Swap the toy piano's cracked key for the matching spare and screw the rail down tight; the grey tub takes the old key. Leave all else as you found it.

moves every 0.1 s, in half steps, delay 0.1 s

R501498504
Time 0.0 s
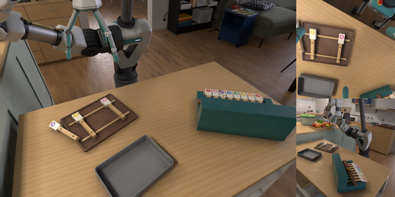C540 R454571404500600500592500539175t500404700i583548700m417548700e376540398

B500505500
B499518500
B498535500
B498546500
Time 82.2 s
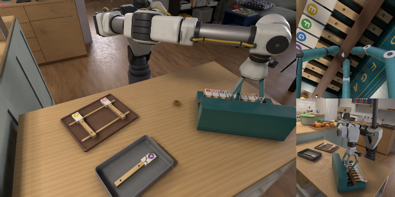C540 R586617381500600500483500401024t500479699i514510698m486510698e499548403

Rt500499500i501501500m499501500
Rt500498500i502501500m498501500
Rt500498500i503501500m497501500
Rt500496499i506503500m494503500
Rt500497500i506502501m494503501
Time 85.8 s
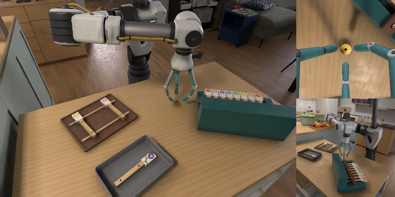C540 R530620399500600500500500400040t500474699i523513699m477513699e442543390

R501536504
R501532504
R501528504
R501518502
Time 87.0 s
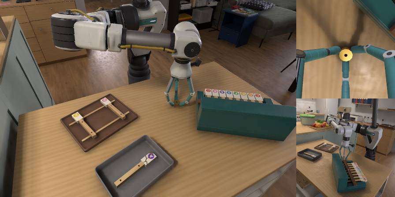C540 R530628399500600500500500400025t500481699i516509699m484509699e442546389

Rt500507499i493496498m507496498
hold
Rt500505499
Ri493496498
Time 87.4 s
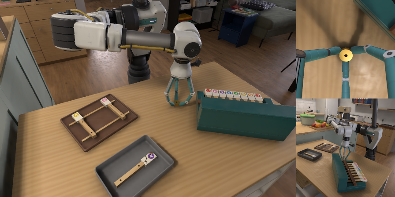C540 R530628399500600500500500400023t500483699i516509699m485509699e442546389

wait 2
R501480502
R502460501
R513432500498498501500
R528412496498496501500
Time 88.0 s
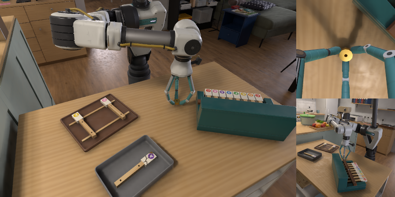C540 R530625398500600500500500400023t500483699i516509699m484509699e442545389

R564404485500492500500e558458512
R597408475500490500500
R628422466500490500500
R645436463500488500500
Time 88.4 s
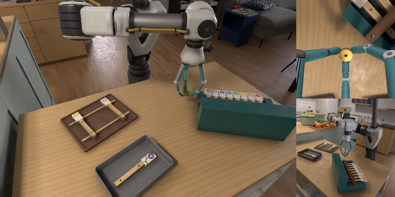C540 R540610396500600500504500400023t500483699i516509699m484509699e449539391

R655450460500488500500
R659462459498488501500
R657472459498488499500
R647484462498488499500
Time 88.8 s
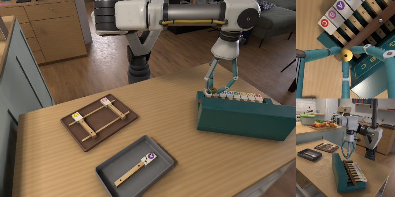C540 R564603389499600501511501401023t500483699i516509699m484509699e473538395

R624506469498490499500
R595526476498492499500
R560538484
R531540493
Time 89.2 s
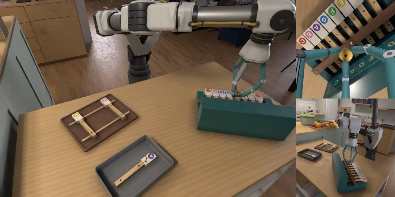C540 R584604384499600501516501401023t500483699i516509699m484509699e496542404

R512530498
hold
hold
hold
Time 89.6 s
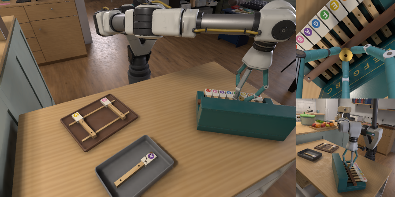C540 R586609383499600500517500401023t500483699i516509699m484509699e500545405

hold
R501500502
R501504502
R501510502
R499514502
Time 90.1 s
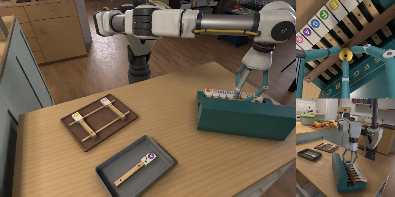C540 R586609383500600500517500401023t500483699i516509699m484509699e500545405

R499516502
R499516502
hold
R501506504
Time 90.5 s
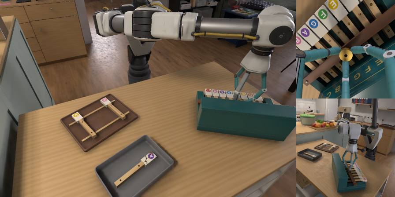C540 R586612383500600500517500401023t500483699i516509699m484509699e500547404

hold
hold
hold
R501500502500510500500t500509497i489495496m512494496
R501500502500526500500i488494496
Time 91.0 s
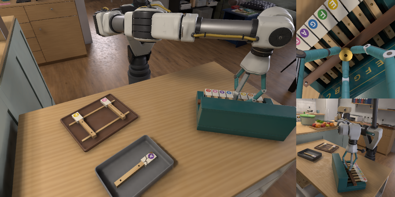C540 R586613383500600500516500401022t500483699i516509699m485509699e500547404

R501500502500554500500t500509497m513493496
R501500502498578501500i487495496
R501500502498596501500m512492496e504496505
R501500504498598501500t500507498i490496497m509494497
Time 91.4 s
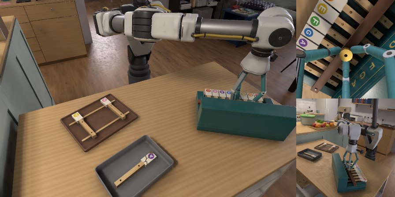C540 R586613383500600500487500401022t500483699i516508699m485509699e500547404

R499500502500574500500t500502499i497499499m503498499
Rt500499500i501500500m499500500
Rt500499500i501501500m499501500
Rt500498500i501501500m498501500
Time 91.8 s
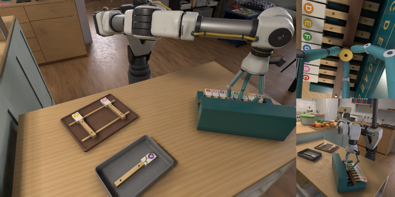C540 R586613383500600500451500413024t500482699i518508699m485510699e500546404

Rt500498500i501502500m498501500
Rt500498500i501502500m498501500
R501498504i501501500
R501498504498494501500t500498500m498500500
R502494506489460503500
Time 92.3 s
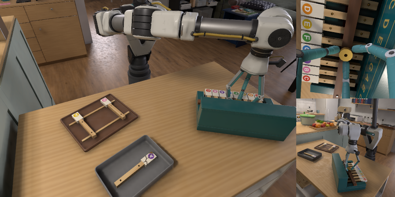C540 R586613383500600500450500413030t500479699i519511699m482511699e499546404

R502492508479422506500i500501500
R501492510472392512500
R501496510472378519500
R502498508481372520500
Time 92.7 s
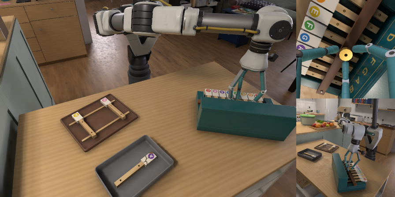C540 R586613383498599489489489401031t500478699i519511699m481511699e499543405

R502498506490370524500
R501498504499370523500
R499498502503378524500t500501500i498499500m502499500
R499498504503410518500t500504500i496498500m504498500
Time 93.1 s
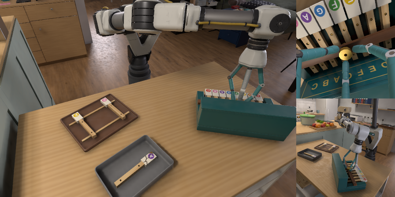C540 R586613382497598481557486419031t500478699i519511699m481511699e500542406

hold
Rt500504500i497498500m503498500
R501498502501492502500t500501500i498498499m503498499
Rt500504498i493495497m508495497
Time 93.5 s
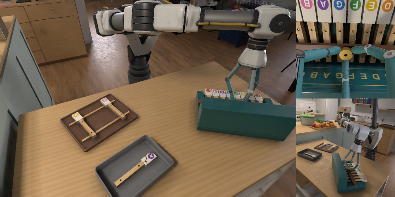C540 R586613383497598481579491439025t500482699i516510700m483510700e499542405

Rt500508497i488492495m512493495
Ri489493496m511494496
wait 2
R501498504497548490500t500508498i489492496m512494496e504494505
R499498504496598480500
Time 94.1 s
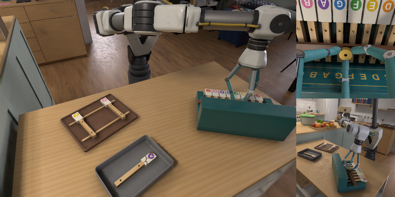C540 R586613382497598482579491440022t500483698i515510699m485509699e500542405

R501496504494636475500i488492496m512493496
R501498504493652471500i487493496m511492496
R501496504493658471500
R501496504493662469500
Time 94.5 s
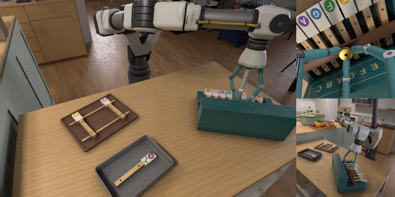C540 R586613383496598481530483406022t500483698i516509699m486510699e500541406

R501498502495662468500m510491496
R501498502493662469500
R501498502493662469500
R501498502493662469500
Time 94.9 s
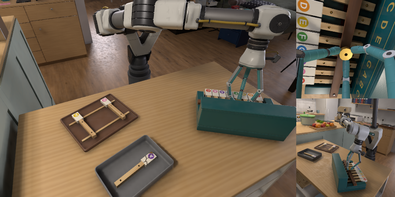C540 R586613383496598482445483419022t500483698i516509699m486509698e500540407

R501498502493662469500i487494495m508491497e502492506
R501498502493662469500
R502498501493662469500
R502498501493662469500
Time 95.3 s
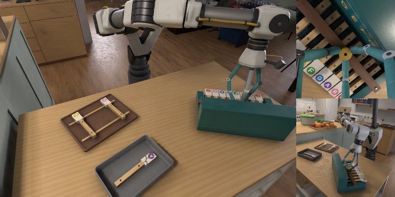C540 R586613383496598482400495492022t500482699i515509699m486508698e500538407

R502498501493662469500
R501498502493662469500t500509497i489492495
R501498502493662469500e505488509
R500498500493662469500
